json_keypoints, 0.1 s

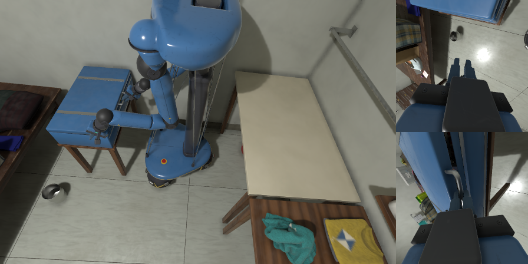R 378 -116 174, 72 0 -70, -70 -1 -72, 10. L 419 289 280, 50 0 -86, -86 0 -50, 14. Base. Camera -73 859 1215, -6 -58 -81, -99 -4 10
{"right": {"points": [292.5, -115.6, 258.0, 388.8, -115.5, 184.9, 367.9, -115.7, 163.5]}, "left": {"points": [359.0, 289.5, 384.2, 404.4, 289.5, 271.8, 434.1, 289.4, 289.0]}, "base": [0.0, 0.0, 0.000]}

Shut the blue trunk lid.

{"right": {"points": [289.9, -116.1, 260.6, 384.9, -116.2, 186.1, 366.1, -116.1, 167.0]}, "left": {"points": [357.9, 289.3, 384.3, 403.5, 289.3, 272.0, 433.1, 289.2, 289.3]}, "base": [0.1, 0.0, 0.000]}
